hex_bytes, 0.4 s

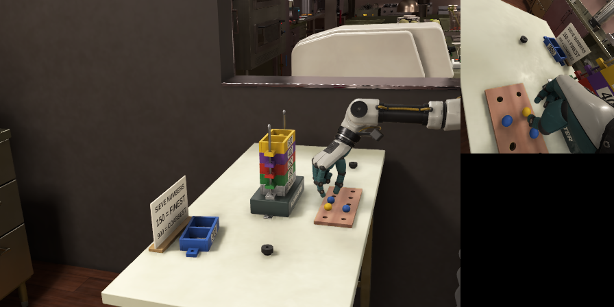R 249 548 1330, 0 100 0, -92 0 -38, 14, tips 15 26 124, 15 68 126, 6 43 74, -10 40 66, -21 39 59. Base. Camera 1375, -1 31 95, 100 5 0

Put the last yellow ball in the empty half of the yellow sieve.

7E38137FB800800800D8A800800800800800800800800800800800800800800800800800800
